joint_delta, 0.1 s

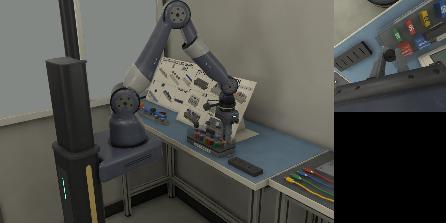R joints 35 38 100 0 42 166, 390 -230 82, 0 0 -100, 36 93 0, 24. Torso joints 538. Base. Camera -637 -1034 636, 63 71 -32, 74 -67 -3

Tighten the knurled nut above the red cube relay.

R501500499500502495510 B500500500
